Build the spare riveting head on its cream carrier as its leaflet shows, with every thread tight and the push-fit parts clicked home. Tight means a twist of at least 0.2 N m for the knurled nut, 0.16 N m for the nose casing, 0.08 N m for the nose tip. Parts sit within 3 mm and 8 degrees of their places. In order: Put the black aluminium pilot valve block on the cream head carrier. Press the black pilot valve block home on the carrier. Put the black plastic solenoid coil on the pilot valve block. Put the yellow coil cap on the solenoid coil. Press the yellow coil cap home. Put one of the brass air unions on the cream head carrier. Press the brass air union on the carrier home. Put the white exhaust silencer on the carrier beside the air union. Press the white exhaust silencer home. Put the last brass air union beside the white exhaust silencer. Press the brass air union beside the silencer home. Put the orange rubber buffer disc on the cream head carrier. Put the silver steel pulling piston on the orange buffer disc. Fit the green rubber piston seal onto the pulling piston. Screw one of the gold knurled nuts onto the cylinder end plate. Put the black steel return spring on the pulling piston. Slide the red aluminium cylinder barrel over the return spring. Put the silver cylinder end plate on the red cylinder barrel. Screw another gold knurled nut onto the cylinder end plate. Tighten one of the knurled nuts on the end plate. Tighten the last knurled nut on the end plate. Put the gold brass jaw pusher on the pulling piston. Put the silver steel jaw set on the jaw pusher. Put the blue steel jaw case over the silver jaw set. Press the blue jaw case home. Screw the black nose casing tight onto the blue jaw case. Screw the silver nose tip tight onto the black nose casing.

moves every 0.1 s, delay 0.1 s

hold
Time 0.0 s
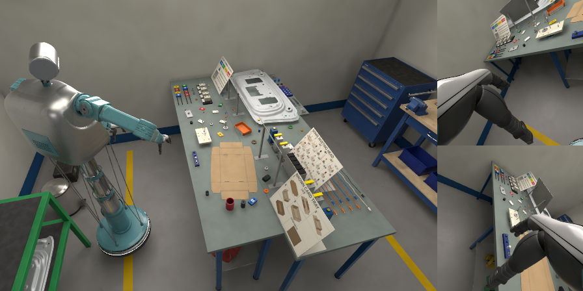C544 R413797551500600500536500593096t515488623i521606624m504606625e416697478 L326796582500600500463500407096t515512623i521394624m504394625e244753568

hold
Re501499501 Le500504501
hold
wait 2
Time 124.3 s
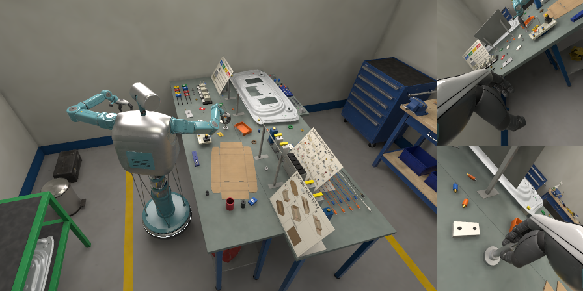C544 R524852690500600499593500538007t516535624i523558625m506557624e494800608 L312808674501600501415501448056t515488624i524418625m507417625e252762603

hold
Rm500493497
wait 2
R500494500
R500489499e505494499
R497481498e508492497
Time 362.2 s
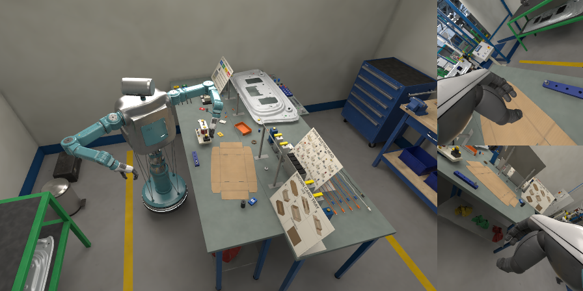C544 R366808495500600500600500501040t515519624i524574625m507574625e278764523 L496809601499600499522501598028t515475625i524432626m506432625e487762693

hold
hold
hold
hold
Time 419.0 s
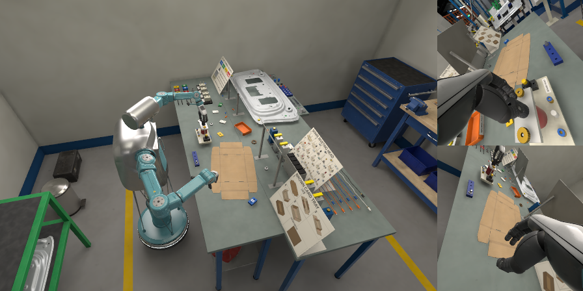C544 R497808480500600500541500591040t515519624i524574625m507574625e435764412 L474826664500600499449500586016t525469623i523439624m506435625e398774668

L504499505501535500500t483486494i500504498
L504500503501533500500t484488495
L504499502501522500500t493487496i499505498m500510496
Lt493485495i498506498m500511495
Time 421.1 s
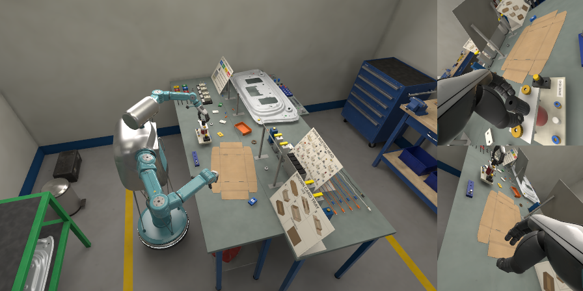C544 R498808480500600500541500591040t515519624i524574625m507574625e435764412 L475826665499600500406499534039t515481624i524426625m506427625e383770673

L500499500500489499500t500489500i500511500m500505500
L500500500i500505500m500505500
Lt500502500i500505500m500505500
Lt501491497i499505498m500505498
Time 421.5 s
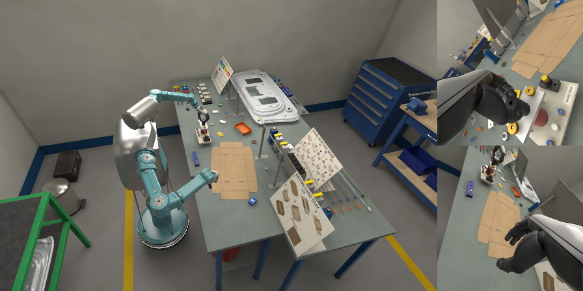C544 R498808481500600500541500591040t515519624i524574625m507574625e435764413 L475826665500600500403500524027t515476624i524434626m506434626e381770673

Lt502478493i498511497m500510496
Lt504466487i498515494m499514493
L500500500500501500500t504468488i498515495
L500500500500512500500t504468488i498516495m499515494
L500500500500525500500
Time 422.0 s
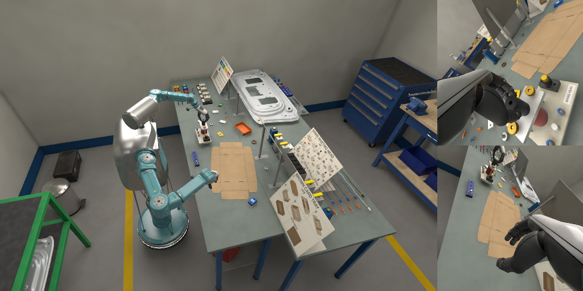C544 R498808481500600500541500591040t515519624i524574625m507574625e435764413 L475826665500600500404500527023t514473624i524435625m506435625e382770673

L500500500500531500500
L500500499500533500500
L500500499500534500500t498471488i497517494m501513494
L500500498500534501500t494472489m501511495
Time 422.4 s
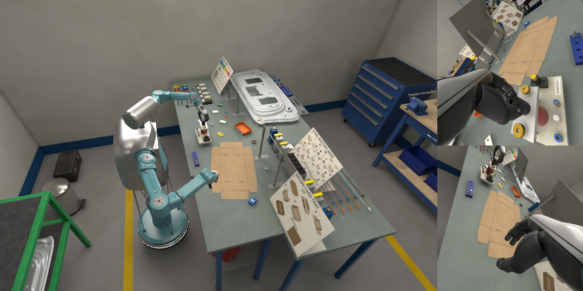C544 R498808481500600500541500591040t515519624i524574625m507574625e435764413 L475826666501600500424500565021t523471624i524433625m504437625e391773671

L499500497500534501500t490474490e536501490
L498499496500535501500t487475491m501508496
L497499496501536501500t484475491m502506497
L496499496501534501500t482476490
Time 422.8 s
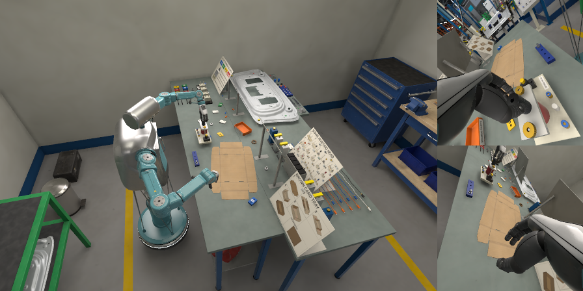C544 R498809481500600500541500591040t515519624i524574625m507574625e435764413 L476826666501600500461501592020t524471624i522431626m504441624e406774666

L494499496500523501500t487476491i500516496m502502499
L492499498501511502500t506481493i500514496m500503498
L493499501t513486497i499513497m500504499
Lt513489498i499511497m500503499
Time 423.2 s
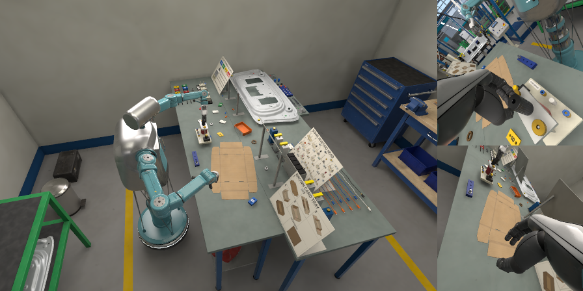C544 R498809480500600500541500591040t515519624i524574625m507574625e435764412 L477826665502600500487501599008t503463620i523436625m506443622e413773662

Lt512492499i499510498m500501500
Lt512493499i499509498m500499500
Lt511501501i500502499m500494501
Lt510511503i500494500m500486503
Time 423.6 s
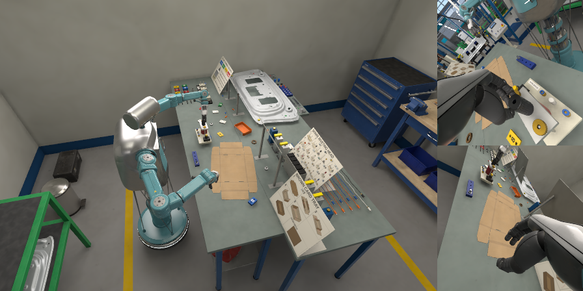C544 R498809481500600500541500591040t515519624i524574625m507574625e435764412 L477826665502600500488501599010t504464621i523436626m506443623e413773662

L493501502t509515503i500491500m500485503
Lt511514503i500491500
Lt509509501
Lt504503500i500498500
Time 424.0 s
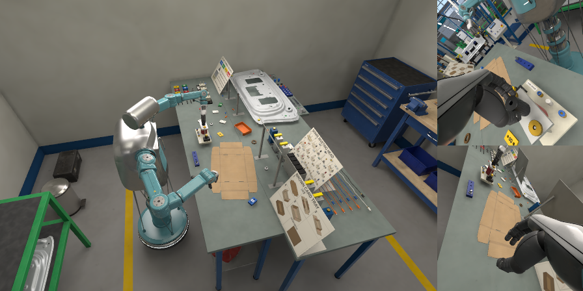C544 R497808481500600500541500591040t515519624i524574625m507574625e435764413 L475826665500600500488500599038t514480625i523427626m506427626e412773662

Lt500499500
hold
L500500501500499500500i500501500
L500500500500491500500
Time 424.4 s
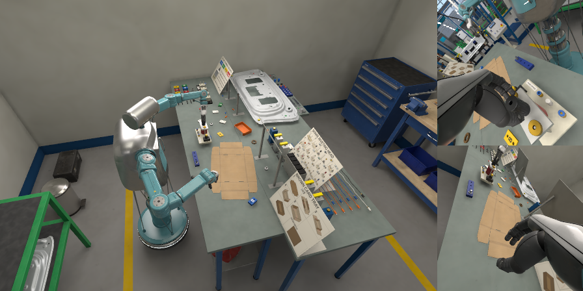C544 R498808481500600500541500591040t515519624i524574625m507574625e435764413 L475826665500600500487500599039t515481625i523426626m506427626e412773662

L500500500500474500500
L499500500500461500500
L499500500500456499500
L500499500499455499500e453492515
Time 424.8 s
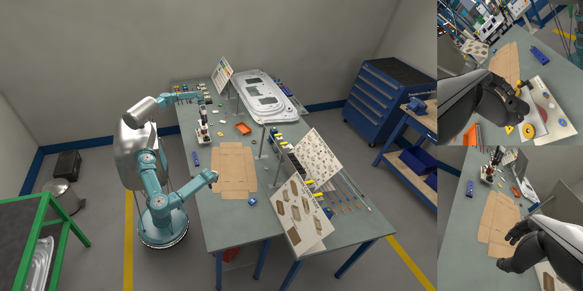C544 R498808481500600500541500591040t515519624i524574625m507574625e435764413 L475826666500600501443499582039t515480625i523426626m506427626e396774669

L500499500499454499500
L500499499499462499500t500494500i500506500m500506500
L500500499499480499500
Lt500494500i500506500m500506500
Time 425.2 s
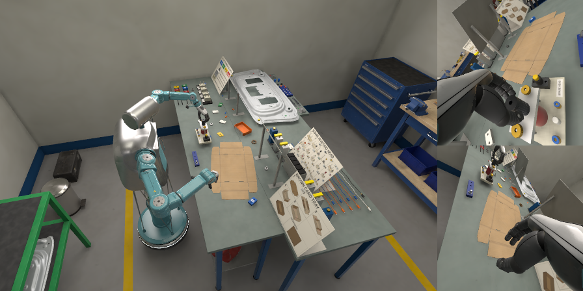C544 R498808480500600500541500591040t515519624i524574625m507574625e435764413 L475826665500600500410500545030t515476625i523431626m506431626e384771672

L501501500500499500500t500495500i500505500m500504500
L500500500t501491498i500505499m500505498
Lt502479494i499509497m500509496
Lt502472490i498512496m500513494
Lt502475491m500511495
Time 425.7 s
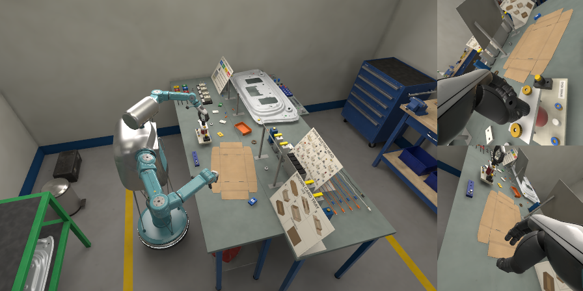C544 R498808481500600500541500591040t515519624i524574625m507574625e435764413 L475826665500600500410500544023t515472624i524434625m506434625e384771672

Lt502475491i498513496m500513495
Lt502476492
L500500500500503500500t502477492m499512495
L500500499500509500500t502478493i499511497m499511496
L500499499500514500500t501480494m500510496
L501499499500516500500t500481494i499510497
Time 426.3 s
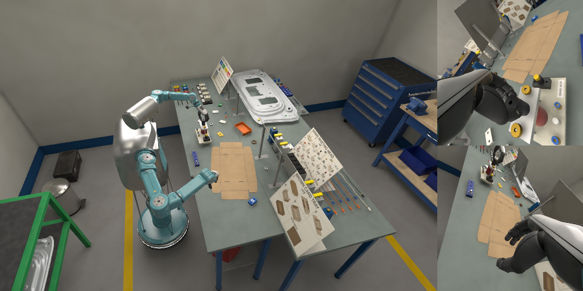C544 R498808481500600500541500591040t515519624i524574625m507574625e435764413 L475826666500600500415500553023t517473624i524434625m506435625e386771672

L500500499500517500500t499482495m500509497
L500500499500517500500t497482495i498509498m500508498
L499500499500514500500t495483495
L499499499500508500500m501506498
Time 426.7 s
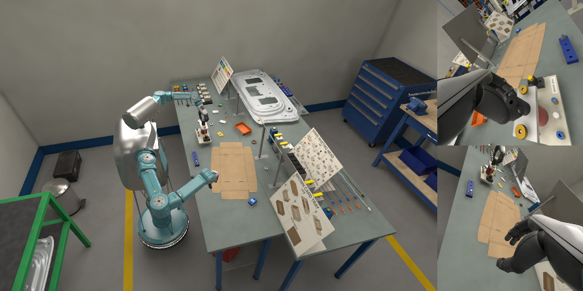C544 R498808481500600500541500591040t515519624i524574625m507574625e435764413 L475826666501600500429500570023t521473624i523433626m505436625e391773671

L499500498t492484495
Lt491486496i500509498m501505498
Li500507498
L500500501500501500500t492487496
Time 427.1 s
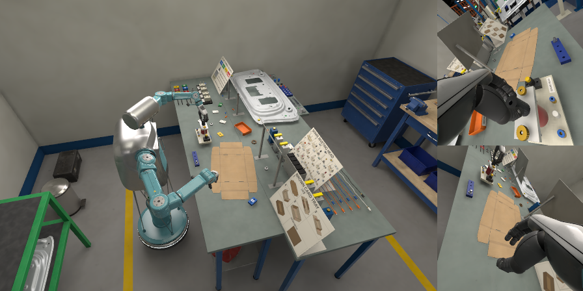C544 R498808481500600500541500591040t515519624i524574625m507574625e435764413 L475826665500600500431500572023t519473624i524435626m506435626e391773671

L501500501500505500500i499505498
L501500501500511500500
L501500501500514500500t493485496i499506499m500508497
L501500501500514500500t493481494i499508498m500510496
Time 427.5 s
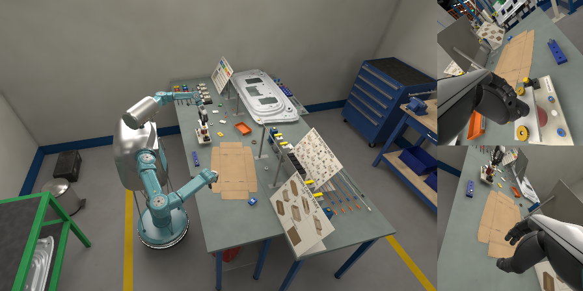C544 R498808480500600500541500591040t515519624i524574625m507574625e435764413 L475826665500600500438500578023t519473624i524435625m506434626e395774670

L501500501501509500500t492479493i499509497m500511495
Lt491481494m500511496
Lt490482494i499507498m501510496
L501499501500501500500t489482494
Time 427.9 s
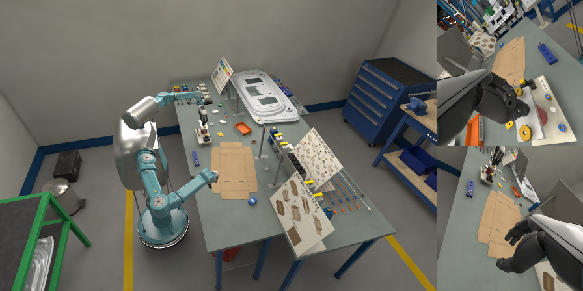C544 R498808481500600500541500591040t515519624i524574625m507574625e435764413 L475826665500600500446500584022t520472624i524436625m506434626e397774669

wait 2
L501500501500507500500
L501500501500512500500e516497496
L501500501500515500500
L501500500500514500500t491482494m500509497
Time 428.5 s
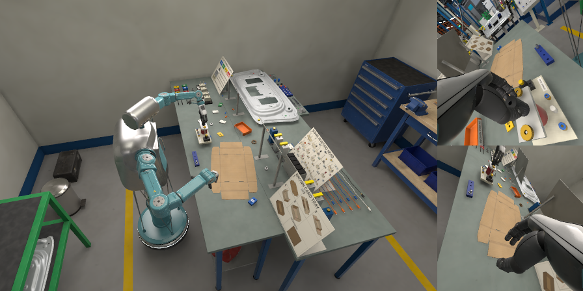C544 R498808481500600500541500591040t515519624i524574625m507574625e435764413 L475826665500600500454500589023t516473624i525435625m506434625e401774667

L500500499500509500500
hold
hold
L500500499500507500500
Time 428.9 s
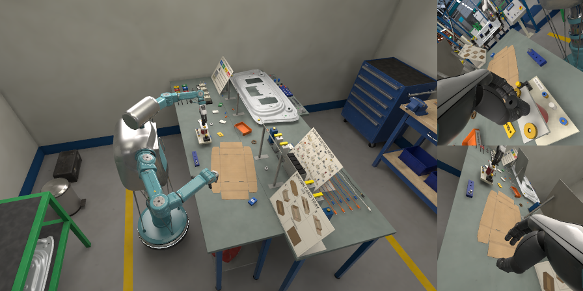C544 R498808481500600500541500591040t515519624i524574625m507574625e435764413 L475826666500600500463500593024t516473624i524434625m506435626e404774666

L500500499500513500500
L500500499501515500500
L501500500501514500500
L502500500500509500500
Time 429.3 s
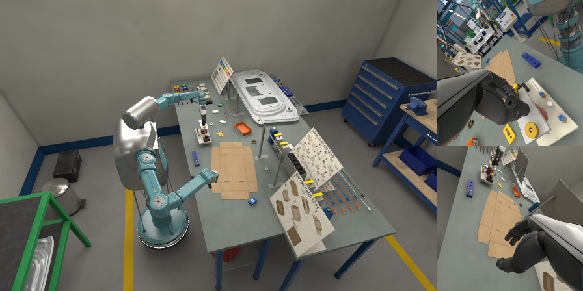C544 R498808481500600500541500591040t515519624i524574625m507574625e435764413 L475826665500600500478500598023t516473624i524435625m506434626e409774664

Lt494483495i499507498
Lt497484495
Lm500508497
Lt498485496
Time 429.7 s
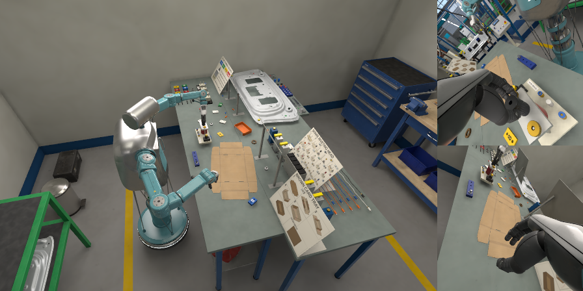C544 R498808481500600500541500591040t515519624i524574625m507574625e435764413 L475826665500600500483500599024t513474624i524434625m506434626e411774663

hold
Lt499488497i498505499m500506498
Lt500496499i499502499m500502499
Lt500501500i500499500m500499500
Lm500499500
L500499500t499501500i500498500m500498500
L500495500t499502500i500498500m500497500
L500489500t500505500i500494500m500494500
L499479500t502507500i500493500m500493500
